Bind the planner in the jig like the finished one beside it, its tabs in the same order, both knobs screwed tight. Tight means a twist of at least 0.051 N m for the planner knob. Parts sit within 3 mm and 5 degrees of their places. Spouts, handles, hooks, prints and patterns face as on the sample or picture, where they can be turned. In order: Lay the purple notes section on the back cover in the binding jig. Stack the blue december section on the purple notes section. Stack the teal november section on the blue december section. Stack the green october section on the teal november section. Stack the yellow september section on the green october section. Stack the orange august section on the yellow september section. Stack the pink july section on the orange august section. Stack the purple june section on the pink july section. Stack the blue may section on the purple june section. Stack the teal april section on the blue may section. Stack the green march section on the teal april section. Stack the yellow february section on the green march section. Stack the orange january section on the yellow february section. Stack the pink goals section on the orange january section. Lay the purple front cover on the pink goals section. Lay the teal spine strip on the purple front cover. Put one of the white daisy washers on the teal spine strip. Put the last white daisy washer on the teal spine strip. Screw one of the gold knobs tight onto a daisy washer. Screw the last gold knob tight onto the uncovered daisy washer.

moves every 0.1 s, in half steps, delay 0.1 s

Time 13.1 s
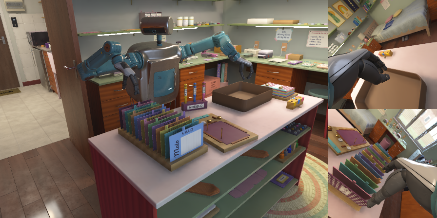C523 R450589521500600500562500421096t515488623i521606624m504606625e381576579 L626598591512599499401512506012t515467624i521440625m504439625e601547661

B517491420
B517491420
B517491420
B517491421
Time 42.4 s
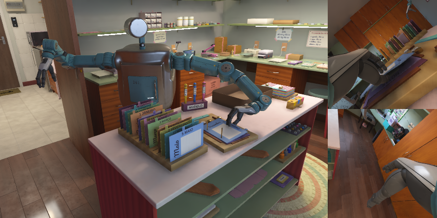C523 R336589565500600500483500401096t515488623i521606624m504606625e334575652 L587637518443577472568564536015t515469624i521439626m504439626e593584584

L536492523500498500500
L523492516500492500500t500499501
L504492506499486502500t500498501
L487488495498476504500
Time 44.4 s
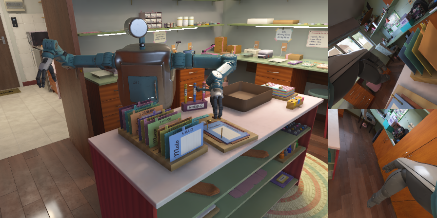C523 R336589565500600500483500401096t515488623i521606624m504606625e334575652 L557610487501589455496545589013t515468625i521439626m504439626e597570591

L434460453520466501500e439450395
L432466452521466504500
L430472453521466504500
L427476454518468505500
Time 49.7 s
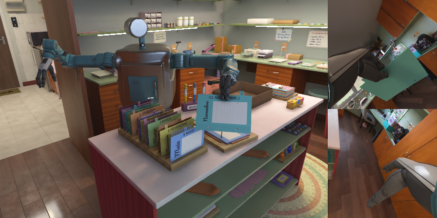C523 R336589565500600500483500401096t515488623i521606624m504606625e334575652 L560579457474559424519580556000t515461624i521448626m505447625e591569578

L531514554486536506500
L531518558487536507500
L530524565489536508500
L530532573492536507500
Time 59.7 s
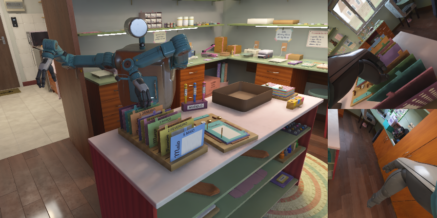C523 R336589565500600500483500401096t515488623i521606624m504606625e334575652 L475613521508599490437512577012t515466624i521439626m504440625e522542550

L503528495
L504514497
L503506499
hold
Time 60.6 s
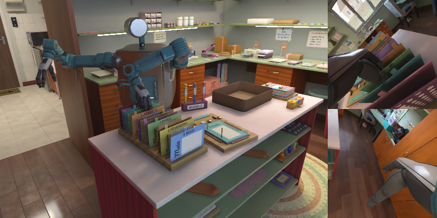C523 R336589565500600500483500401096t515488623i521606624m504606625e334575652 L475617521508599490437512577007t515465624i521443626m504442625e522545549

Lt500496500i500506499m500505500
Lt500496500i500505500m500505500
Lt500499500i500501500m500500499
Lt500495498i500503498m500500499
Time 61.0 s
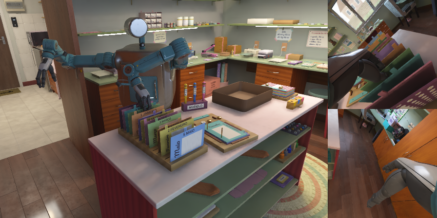C523 R336589566500600500483500401096t515488623i521606624m504606625e334575652 L475617521508599490437512577000t515462625i521447626m504447626e522545549

Lt501490496i499506496m500501498
Lt501488495m500503498
L500498500i499507497m500504499
L500486500t501490497i500508497
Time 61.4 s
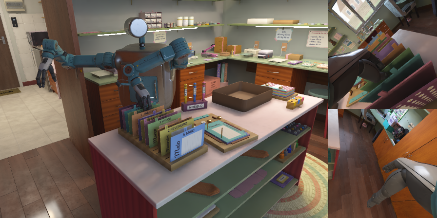C523 R336589565500600500483500401096t515488623i521606624m504606625e334575652 L475617521508599490437512577000t515460623i520447625m504446624e522545549

L500470500e504478509
L500442500e507462517
L500414500
L500396500
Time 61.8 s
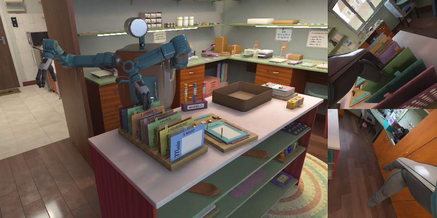C523 R336589565500600500483500401096t515488623i521606624m504606625e334575652 L475608521508599490437512577000t515461624i521447625m504447625e524538552

L500390500
L500392500e511452530
L501396498e502442541
L505410491499504497500e504448540
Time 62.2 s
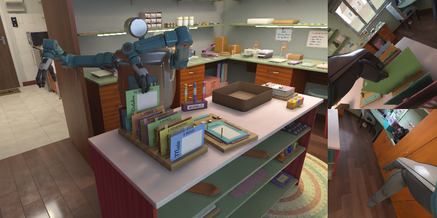C523 R336589565500600500483500401096t515488623i521606624m504606625e334575652 L475582521508599491437512577000t515461624i521447625m504447625e527527559

L513430482496510496500e513468527
L527450464490516493500e530484515
L537462449485524490500
L544472439482528491500
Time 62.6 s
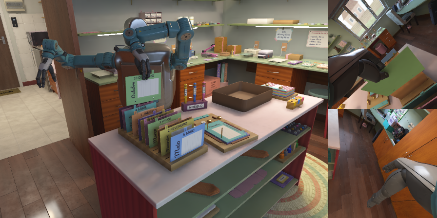C523 R336589565500600500483500401096t515488623i521606624m504606625e334575652 L481569513511598483447520583000t515461624i521447625m504447625e532522563

L547480434482530491500
L549488430482532491500
L551496430479532492500
L553502430479532494500
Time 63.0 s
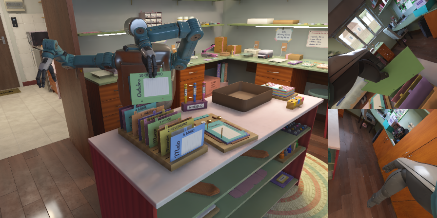C523 R336589565500600500483500401096t515488623i521606624m504606625e334575652 L490566500512594470466533588000t515461624i521447625m504447625e546526563

L554506433480532495500
L555508436479532496500
L557512437479532498500
L558512442478530500500m500504497
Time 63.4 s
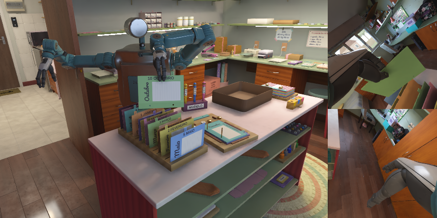C523 R336589565500600500483500401096t515488623i521606624m504606625e334575652 L501567485506588453489547587000t515461624i521447625m504447625e563535564

L561514446478530500500
L562512453477532502500e570554526
L563512460476532503500e563554530
L563510469478532504500
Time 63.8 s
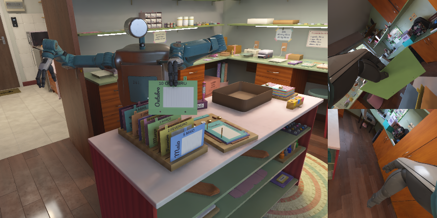C523 R336589566500600500483500401096t515488623i521606624m504606625e334575652 L516570472491578438511563577000t516461624i521447625m504447624e578547569

L564510476479532505500
L564506483479532505500
L564506492480534508500
L563506503482534509500
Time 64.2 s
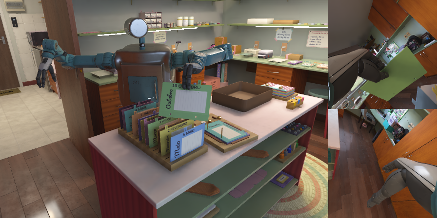C523 R336589565500600500483500401096t515488623i521606624m504606625e334575652 L527571468475568431523573564000t516461624i521447625m504447624e588558577

L566508511482534509500
Re502500501 L565510522484534510500e522542527
L565514531486536511500e517538524
L566520542487536512500
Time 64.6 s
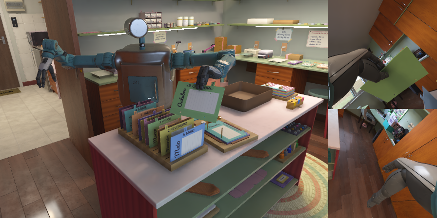C523 R336589565500600500483500401096t515488623i521606624m504606625e334575652 L541573471454558432532582548000t516461624i521447625m504447624e593566583

L568524552487534512500
L568532561490532511500
L564540568491532509500
L560550571494528508500
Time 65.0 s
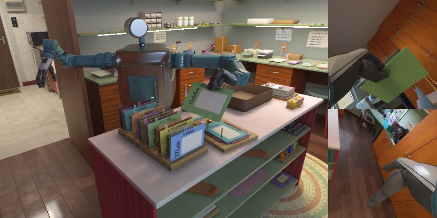C523 R336589565500600500483500401096t515488623i521606624m504606625e334575652 L555579483434548442536588532000t516461624i521447625m504447624e596571587

L558556572497524505500
L554562570498518504500
L552568569498512504500
L550572566498508504500
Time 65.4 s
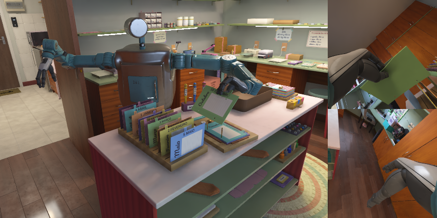C523 R336589565500600500483500401096t515488623i521606624m504606625e334575652 L568591499425544451537590524000t516461624i521447625m504447624e598575592

L548574560499506502500
L544572551
L537566541504500497500
L528556530505498494500
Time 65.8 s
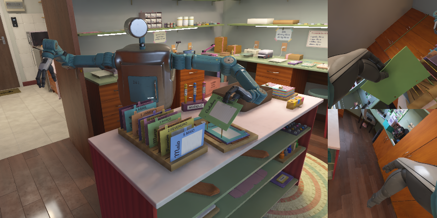C523 R336589565500600500483500401096t515488623i521606624m504606625e334575652 L578607512423543453537590522000t515461624i521447625m504447624e598579593

L521548520505498489500
L519542512506500488500
L516538508508502488500
L512530506507500490500
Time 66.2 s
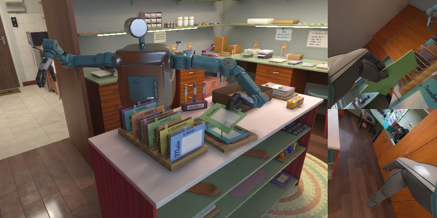C523 R336589566500600500483500401096t515488623i521606624m504606625e334575652 L583617516427550454543586526000t516461624i521448625m504447624e597580591

L507520504505500494500
L504510502
hold
hold
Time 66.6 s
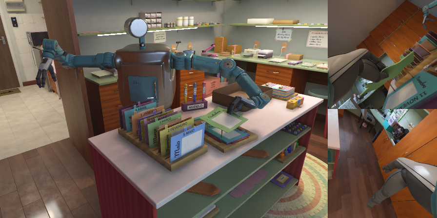C523 R336589565500600500483500401096t515488623i521606624m504606625e334575652 L585621517429554456546584529000t516461624i521448625m504447624e597581591

hold
hold
hold
L501500498500502500500
hold
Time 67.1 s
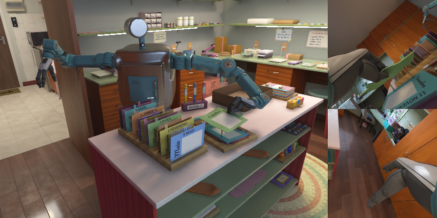C523 R336589566500600500483500401096t515488623i521606624m504606625e334575652 L585621517428554456546584528000t516461624i521448625m504447624e597581590

L502500501i499508497m501503499
L503498504
L505498503
L505500503
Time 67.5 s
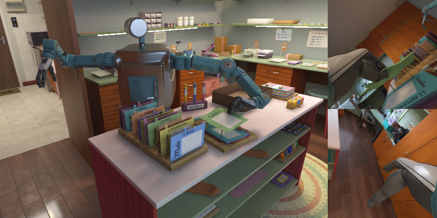C523 R336589566500600500483500401096t515488623i521606624m504606625e334575652 L585621517428554457547584528000t516461624i521448625m505447624e596581590

hold
L502500501
L502502501
L502506501
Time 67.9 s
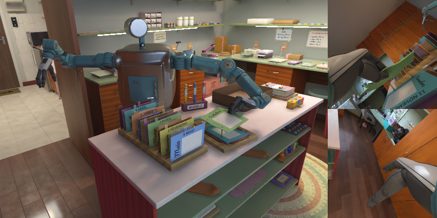C523 R336589566500600500483500401096t515488623i521606624m504606625e334575652 L586621518428554457546584528000t516461624i521448625m505447624e596582590

L502512501501500498500
L500516500503500495500
L498524499506500488500
L495534497512500481500
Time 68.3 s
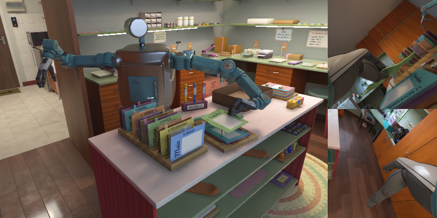C523 R336589565500600500483500401096t515488623i521606624m504606625e334575652 L586625518431559458550581530000t516461624i521448625m505447624e596582589

L495544497514500476500
L496548498514500476500
L496540498512500481500
L496528498509500487500
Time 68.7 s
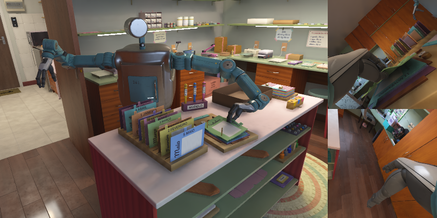C523 R336589565500600500483500401096t515488623i521606624m504606625e334575652 L585635517442574465563568538000t516461624i521448625m505447624e596581590

L498514499
hold
hold
L500500500
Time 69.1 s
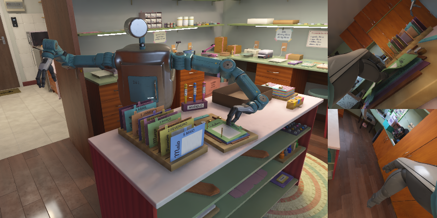C523 R336589565500600500483500401096t515488623i521606624m504606625e334575652 L585637517443575466564566539000t516461624i521448625m505447624e596581590

Lt501492497i499506497m500502499
Lt500497499i500502499m500501500
Lt500501500i500499500m500499500
Lt500501500i500499500m500498500
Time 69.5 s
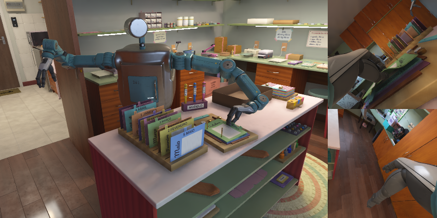C523 R336589565500600500483500401096t515488623i521606624m504606625e334575652 L585637517443575466564566539000t515462624i521447625m505447625e596581590

Lt500502500i500498500m500497500
Lt500502500i500497500m500497500
Lt500503500i500496500m500497500
hold
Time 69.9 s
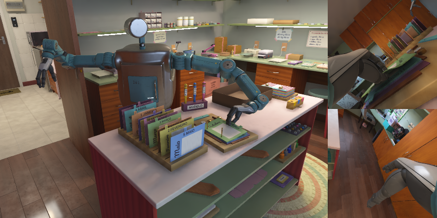C523 R336589565500600500483500401096t515488623i521606624m504606625e334575652 L585637517443575466564566539006t515465624i521444625m505444624e596581590

Lt500502499
Lm500499500
Lt501500500
Lt500499500
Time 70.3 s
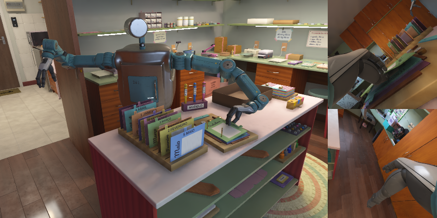C523 R336589565500600500483500401096t515488623i521606624m504606625e334575652 L585637517443575466564566539009t515467624i521442625m505442624e596581589

L502500501
L511498505
L521496513
L530494520
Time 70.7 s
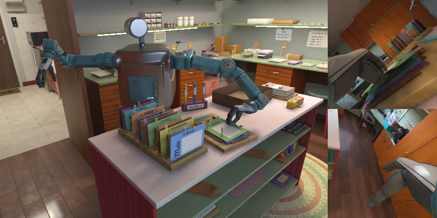C523 R336589565500600500483500401096t515488623i521606624m504606625e334575652 L588636519443575466564566539009t515466624i521442625m505442624e596582590

L536494523
L521494515500494500500
L497492505499486502500i500498500m500499500
L473486500498476504500
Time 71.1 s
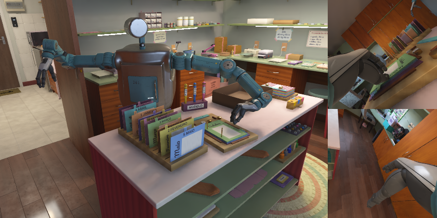C523 R336589565500600500483500401096t515488623i521606624m504606625e334575652 L591634521445574461560567543009t515466624i521442625m505442624e598580594

L455480495496468504500m499499501
L442474491496464504500m499499501
L433470486496462503500e514488588
L422464481500462500500e506496577
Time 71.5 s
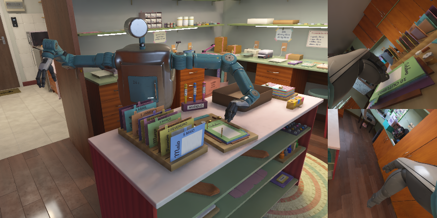C523 R336589566500600500483500401096t515488623i521606624m504606625e334575652 L580630519454572448547569554010t515466624i521440625m504441625e602575613

L413458476504462497500
L409454472506466496500
L405452470509468496500
L404450467514472494500
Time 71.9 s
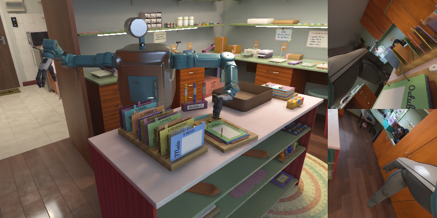C523 R336589566500600500483500401096t515488623i521606624m504606625e334575652 L561620513471575441533566568010t515466624i521440625m504441625e602577622

L406446468518476491500
L411442464520476492500
L416438462521476493500
L419436461524478492500
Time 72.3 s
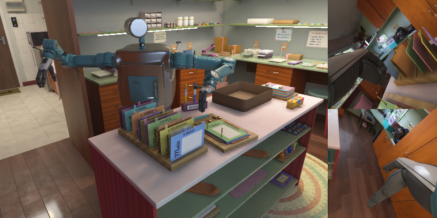C523 R336589565500600500483500401096t515488623i521606624m504606625e334575652 L542608505485585449523553582010t515466624i521440625m504441625e601577606

L422438463526478493500
L426440465528476494500
L430442469530476495500
L436450476527474496500
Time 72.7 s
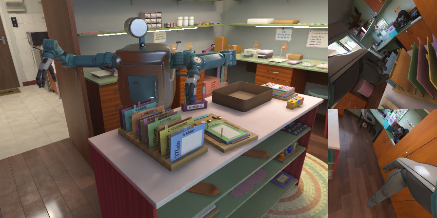C523 R336589565500600500483500401096t515488623i521606624m504606625e334575652 L525594498497595469508531595010t515466624i521440625m504441625e591559581

L439458483525472499500
L443470489522470500500
L445480494520468501500
L446494500517466502500
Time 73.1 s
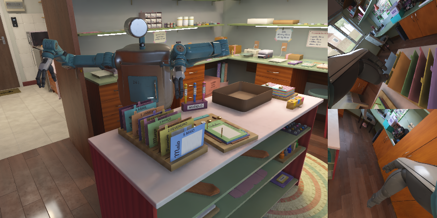C523 R336589565500600500483500401096t515488623i521606624m504606625e334575652 L513589497502599485485515598010t515466624i521440625m504441625e574546566

L448508505514464503500
L448520510510462503500e423476461
L447528511506462501500e423480466
L448532510502462501500
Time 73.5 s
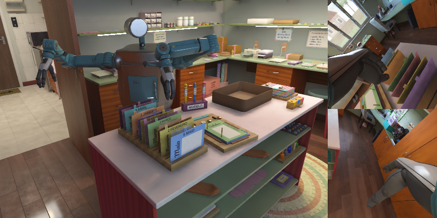C523 R336589565500600500483500401096t515488623i521606624m504606625e334575652 L503592499503600493461508592010t515466624i521440625m504441625e558541557

L452536507500462500500
L460540500496468498500
L471542496494474495500
L484550496496482496500
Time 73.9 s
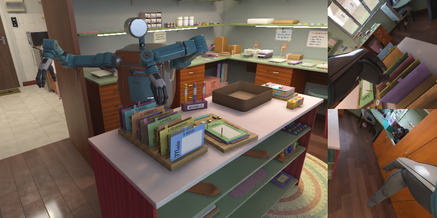C523 R336589565500600500483500401096t515488623i521606624m504606625e334575652 L494601499507599492440511579010t515466624i521440625m504441625e543543551

L492558498496490498500
L496562498e488522489
L500558500e494520490
L500542500
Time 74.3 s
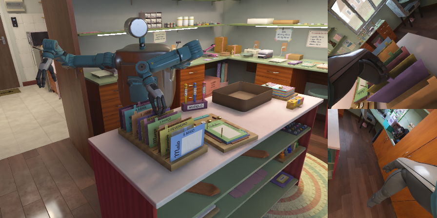C523 R336589566500600500483500401096t515488623i521606624m504606625e334575652 L493613499508599490437513576010t515466624i521440625m504441625e539548548

L501526498
L501512498
hold
hold
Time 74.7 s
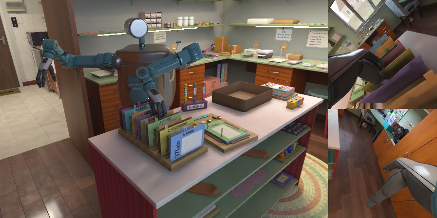C523 R336589565500600500483500401096t515488623i521606624m504606625e334575652 L493617499508599490437512576010t515466624i521440625m504441625e539550547

Lt500499500i500502500m500503500
Lt500497500i500504500m500505500
Lm500505500
Lt500497501i500504501m500505500
Lt500497501i500504501m500505500
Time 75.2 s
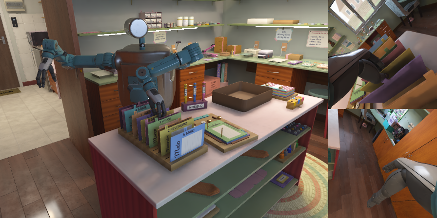C523 R336589565500600500483500401096t515488623i521606624m504606625e334575652 L493617499508599490437512576003t515463624i521444625m504446626e539550547

Lt500496500i500505500
Lt500499499i500503499m500501499
Lt500494498i500504498m501502498
Lt501490496i499506497m501503498
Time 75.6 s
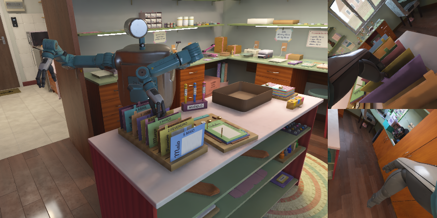C523 R336589565500600500483500401096t515488623i521606624m504606625e334575652 L493617499508599490437512576000t515462624i521448625m504447625e539550547

Lt501488496i499507497m501504498
L500498500m500504498
L500484500
L500466500
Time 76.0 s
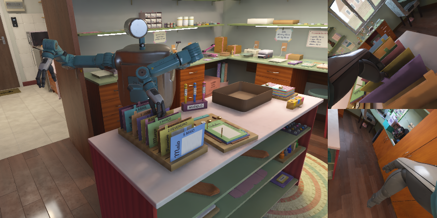C523 R336589565500600500483500401096t515488623i521606624m504606625e334575652 L493616499508599491437512577000t515461624i521448625m504448625e539550548

L500436500
L500412500
L500396500e503450521
L500392500e499448524
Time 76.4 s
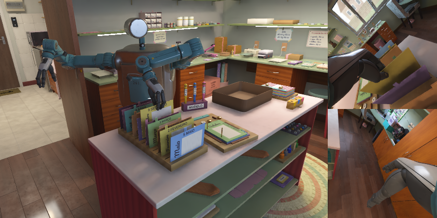C523 R336589565500600500483500401096t515488623i521606624m504606625e334575652 L493598499508599490437512576000t515461624i521448625m504448625e540542551

L499390502e496450525
L501398498
L506410492497506496500
L518428487496510496500
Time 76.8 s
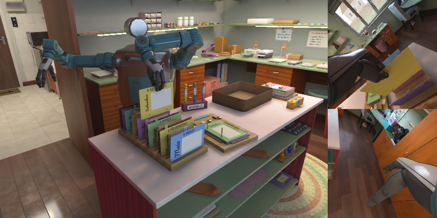C523 R336589565500600500483500401096t515488623i521606624m504606625e334575652 L494576498509599490438513578000t515461624i521448625m504448625e540533556

L531444473490518493500
L541458463485524490500
L547470456481528488500
L548476455479528489500e555502519
